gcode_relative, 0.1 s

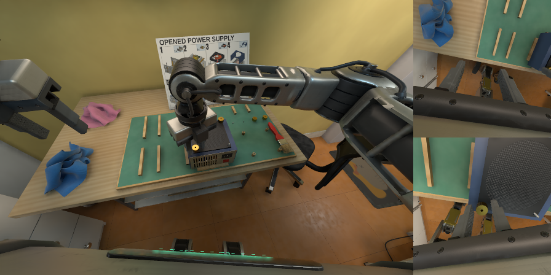R 347 47 119, 0 0 -100, 59 -80 0, 32. L 281 293 260, 16 3 -99, 23 -97 0, 61. Base. Head 3 51. Camera 116 3 457, 62 3 -78, 5 -100 0

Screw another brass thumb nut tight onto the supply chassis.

T1 G91 G1 X0.0 Y0.0 Z0.0 A0.0 B0.0 C11.9 S32.0
